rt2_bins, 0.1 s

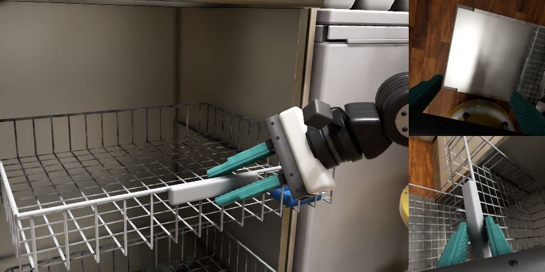R 645 -190 397, 58 -64 -51, 0 -62 78, 29. L 665 168 633, 0 0 -100, 0 -100 0, 110. Camera 952 289 631, -48 -83 -27, -87 49 3

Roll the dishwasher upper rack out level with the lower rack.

0 127 139 128 128 128 128 255 128 128 128 128 128 128 0
